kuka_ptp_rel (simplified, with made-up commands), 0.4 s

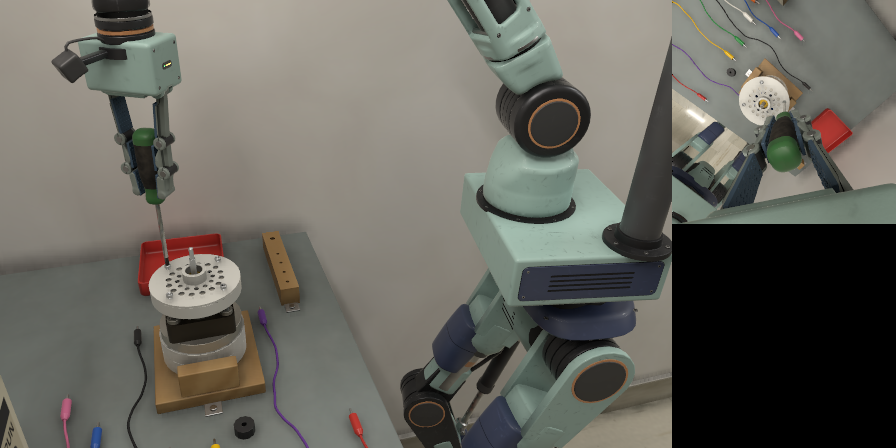R joints 1 30 15 77 -7 74 -54, 572 89 296, 0 1 -100, 93 -38 -1, 26. Torso joints 386. Base. Camera 384 810 642, -6 -86 -51, -100 7 0

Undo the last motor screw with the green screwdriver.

PTP_REL {A1 6.41, A2 0.53, A3 9.35, A4 0.93, A5 -4.40, A6 0.10, A7 -44.12}
GRIP(0.0)
